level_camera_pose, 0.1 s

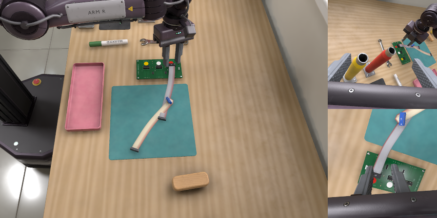R 47 627 520, -1 96 -27, -88 -13 -45, 31. L -85 427 859, 61 56 -56, -40 -39 -83, 110. Camera 693, 3 87 48, 100 -3 0
R512657380499596473412487455031 L479607465561556444460461417110

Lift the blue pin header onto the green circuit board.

R511657378498596473420482443030
